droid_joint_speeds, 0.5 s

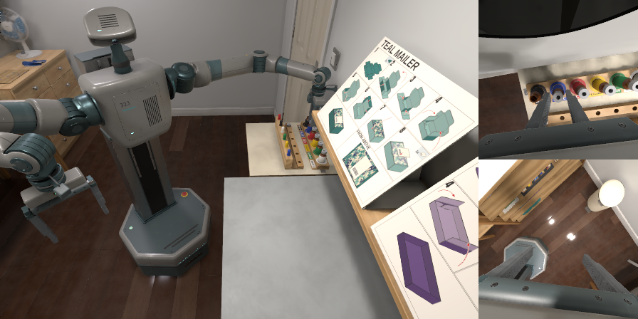R joints -25 120 31 127 -66 76 -132, 436 -372 235, 0 0 -100, 0 -100 0, 128. L joints 66 84 -65 75 88 -90 39, 471 753 85, 0 0 -100, 75 -66 0, 39. Torso joints 648. Base. Camera 1061 -334 856, -55 51 -66, 68 73 0

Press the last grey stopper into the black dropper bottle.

[0.00, 0.00, 0.00, 0.00, 0.00, 0.00, 0.00, 0.00, 0.04, 0.09, 0.05, 0.13, 0.02, -0.11, 0.05, 0.70, 0.000, 0.000, 0.000, 0.000]
